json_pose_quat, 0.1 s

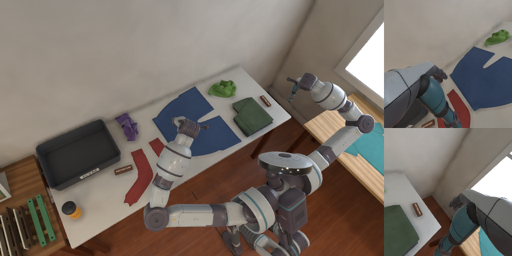R 532 -541 360, -1 0 -100, 42 -91 0, 119, tips 21 -14 152, 30 130 154, 6 130 155. L 652 282 361, -1 1 -100, -99 17 1, 119, tips 22 14 152, 30 -130 154, 6 -130 154. Base. Camera 67 719 1546, 41 -36 -84, -55 -83 8
{"right": {"position": [0.532, -0.541, 0.360], "rotation": [0.000, 0.977, 0.215, -0.004], "gripper": 0.119, "thumb": [0.021, -0.014, 0.152], "index": [0.030, 0.130, 0.154], "middle": [0.006, 0.130, 0.155]}, "left": {"position": [0.652, 0.282, 0.361], "rotation": [0.002, 0.645, -0.764, -0.005], "gripper": 0.119, "thumb": [0.022, 0.014, 0.152], "index": [0.030, -0.130, 0.154], "middle": [0.006, -0.130, 0.154]}, "base": [0.000, 0.000, 0.000]}

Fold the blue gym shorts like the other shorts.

{"right": {"position": [0.526, -0.539, 0.364], "rotation": [0.002, 0.977, 0.215, -0.001]}, "left": {"position": [0.646, 0.285, 0.364], "rotation": [0.000, 0.645, -0.764, -0.002]}, "base": [-0.035, 0.012, 0.001]}
